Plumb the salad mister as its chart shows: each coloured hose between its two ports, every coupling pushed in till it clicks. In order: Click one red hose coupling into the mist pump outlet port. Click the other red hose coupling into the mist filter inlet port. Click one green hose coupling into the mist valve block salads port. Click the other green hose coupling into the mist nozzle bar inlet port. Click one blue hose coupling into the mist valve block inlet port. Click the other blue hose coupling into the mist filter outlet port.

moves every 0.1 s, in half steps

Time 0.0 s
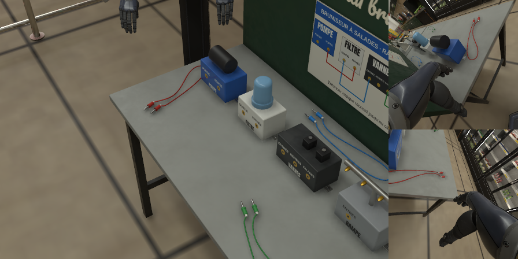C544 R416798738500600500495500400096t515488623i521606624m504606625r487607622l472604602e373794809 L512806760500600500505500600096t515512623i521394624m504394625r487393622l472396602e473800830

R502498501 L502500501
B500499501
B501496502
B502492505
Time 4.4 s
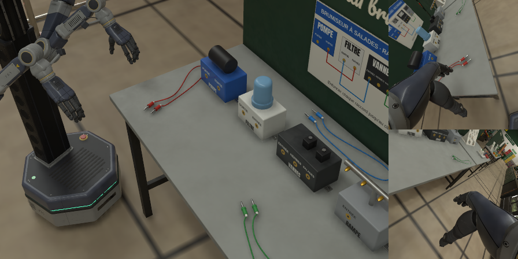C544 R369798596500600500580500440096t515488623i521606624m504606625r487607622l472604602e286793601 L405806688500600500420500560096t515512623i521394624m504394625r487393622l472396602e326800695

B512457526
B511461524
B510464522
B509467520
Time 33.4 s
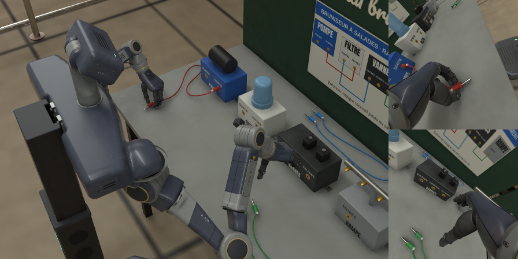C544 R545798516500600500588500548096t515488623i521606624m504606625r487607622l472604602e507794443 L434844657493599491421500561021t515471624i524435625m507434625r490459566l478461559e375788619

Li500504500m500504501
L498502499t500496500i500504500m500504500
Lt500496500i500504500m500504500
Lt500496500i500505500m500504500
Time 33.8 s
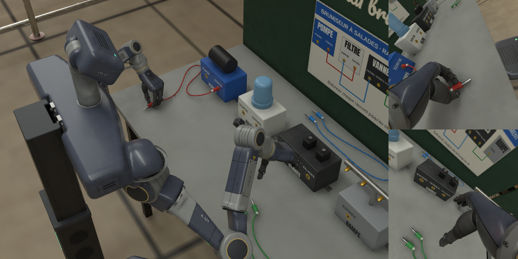C544 R545798516500600500588500548096t515488623i521606624m504606625r487607622l472604602e507794443 L434844657493599491421500561013t515467625i524439625m507439625r490459566l478461559e375788619

Lt500501500i499500500m500504501
Lt500496498i499502499m499500500
Lt501488496i499504498m499502498r500500498l501500498
Lt501482494i499508497m499505497r500500497
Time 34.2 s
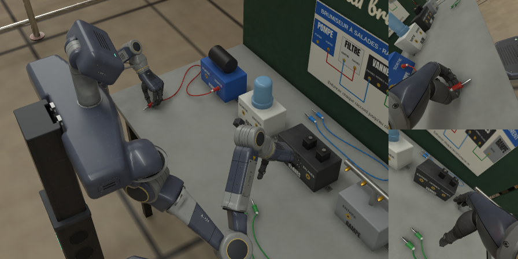C544 R545798516500600500588500548096t515488623i521606624m504606625r487607622l472604602e507794443 L434844657493599491421500561011t515466624i524440625m506439624r490459565l479461558e375788619

Lt501483494m500506497l501500497
Lm500507498r500500497
Lt502485495i499509497r500500497l501500497
L500496498
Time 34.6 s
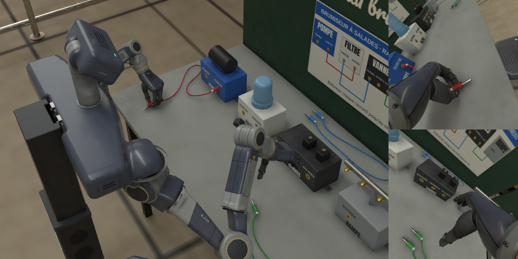C544 R545798516500600500588500548096t515488623i521606624m504606625r487607622l472604602e507794443 L434844657493599491421500561010t515465624i524440625m506440624r490460561l479461555e375788619

L500474498r500500497l500500498
L501444496500494502500t501487496i498507498m500505498l500500498
L513412485503472503500t501489497i498506498m500504498r500499497l500499498e468484495
L530396472506448507500l500499498e456486486
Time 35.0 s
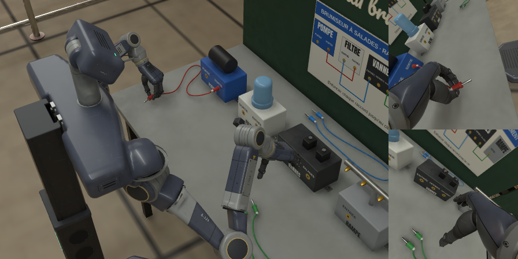C544 R545798517500600500588500548096t515488623i521606624m504606625r487607622l472604602e507794443 L436831655492599492413497548011t515465624i524440625m507439625r490459558l479460553e371786619

L549408454504436509500t501488496m499505498r500499498e463496482
L564432442502432510500t502486496i499507498m499506498r500499498l500499499e478504485
L571454436500430510500t502485495i499508498e494504493
L573468435500428510500t502484494i499509497m500507497r500499499l500499499
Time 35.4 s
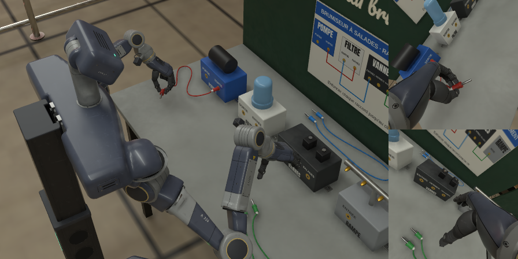C544 R545798516500600500588500548096t515488623i521606624m504606625r487607622l472604602e507794443 L450817643488599489401488499010t515464624i524439626m506439625r490458556l478459551e365785616

L572476438500428510500m500508497r500499499
L570482438498428509500
L570486438496428509500
L568490439494430510500e575488540
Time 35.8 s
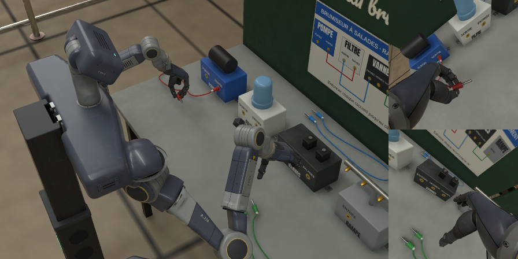C544 R545798516500600500588500548096t515488623i521606624m504606625r487607622l472604602e507794443 L466813629489598481416480449010t515464624i524440625m506439625r490457556l478459551e374785621

L566492441494430508500e591488538
L566494441491428506500e606492530
L568496439491428506500e618496519
L568500439491428504500e625500505
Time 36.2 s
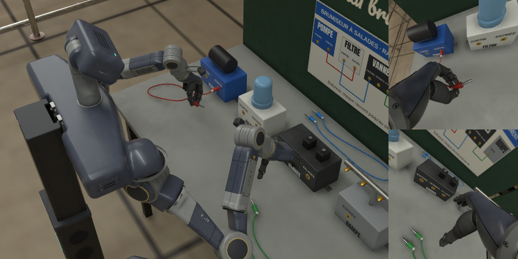C544 R545798516500600500588500548096t515488623i521606624m504606625r487607622l472604602e507793443 L482812616497596471455473415010t515464624i524440625m506439625r490457556l478459551e396783627

L567504437491430504500e621490500
L567508437488430503500e615466499
L569512434490430500500e610454495
L570518432489430498500e607452485
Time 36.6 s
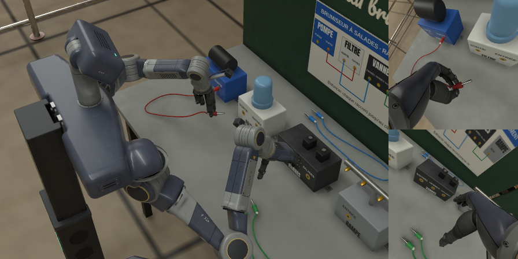C544 R545798516500600500588500548096t515488623i521606624m504606625r487607622l472604602e507794443 L498815602512593466505465406010t515464624i524440625m506439625r490457556l478459551e422777627

L572532431489430498500e599456476
L567544437489434496500e591482460
L545548456493450496500e555514462
L519544477495466497500e525526474
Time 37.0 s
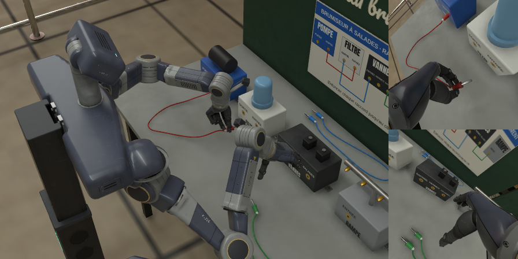C544 R545798516500600500588500548096t515488623i521606624m504606625r487607622l472604602e507794443 L511823591527591469540460418010t515464624i524440625m506439625r490457556l478459551e440773620

L504526493497482497500t502487496i498508498m500506498
Lt501489497i498506498m500505498
hold
Li499507498
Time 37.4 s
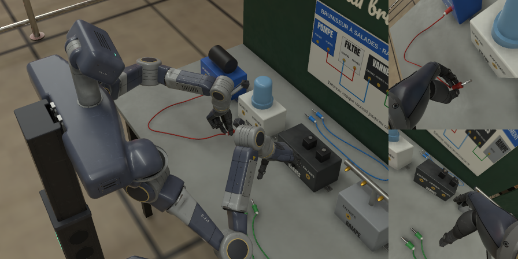C544 R545798516500600500588500548096t515488623i521606624m504606625r487607622l472604602e507794443 L512827590531590470546458422010t515465624i524440625m506439625r490457556l478459551e441776619

hold
hold
L507506504499498502500
L519516510497496505500
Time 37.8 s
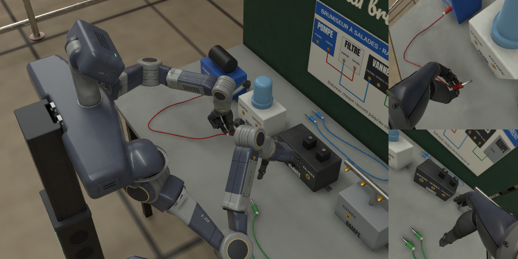C544 R545798516500600500588500548096t515488623i521606624m504606625r487607622l472604602e507794443 L513828591530590469547458422010t515465624i524440626m506439625r490457556l478459551e441776618

L533524519496492507500
L545528526494488508500
L550522527495490505500t502487496i498507498m500506498
L545512526499494502500t502486495i498508497m500507497
